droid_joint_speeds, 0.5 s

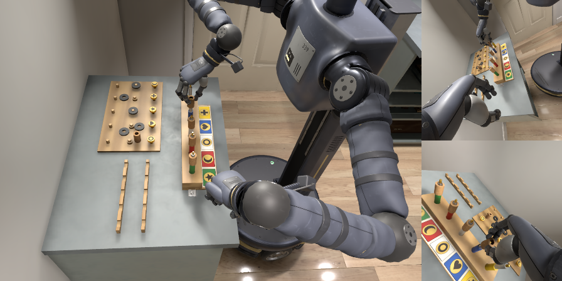R joints 90 30 -94 133 47 -88 93, 422 -27 135, 4 1 -100, 98 21 4, 12, tips 15 35 123, 24 60 125, 6 62 125, -10 43 56, -22 42 51. L joints 25 71 -1 102 110 -98 -54, 413 390 204, 0 0 -100, -21 98 0, 31, tips 15 -24 124, 24 -70 125, 6 -70 125, -10 -40 66, -21 -39 60. Torso joints 674. Base. Camera 571 695 829, -19 -61 -77, -98 21 8

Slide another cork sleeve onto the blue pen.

[-0.10, -0.01, -0.08, -0.02, -0.15, 0.03, 0.03, 1.00, 0.000, 0.000, 0.000, 0.000, 0.000, 0.000, 0.000, 0.000, 0.000, 0.000, 0.000, 0.000, 0.000, 0.000, 0.000, 0.00, 0.00, 0.00, 0.00, 0.00, 0.00, 0.00, 0.68, 0.000, 0.000, 0.000, 0.000, 0.000, 0.000, 0.000, 0.000, 0.000, 0.000, 0.000, 0.000, 0.000, 0.000, 0.000, 0.000, 0.000, 0.000, 0.000]
